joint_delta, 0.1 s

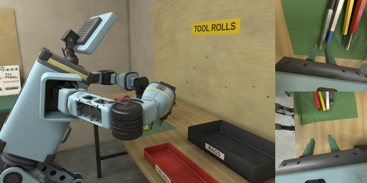R joints 112 69 -79 114 108 -74 -57, 461 -263 96, 1 47 -88, 99 14 8, 44. L joints 113 18 -86 88 83 -91 -23, 528 45 30, 0 -1 -100, -100 5 0, 27. Torso joints 348. Base. Camera 11 -1136 501, 37 90 -24, 92 -39 -2

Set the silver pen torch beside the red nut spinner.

L490499495497490508499500 B500500500
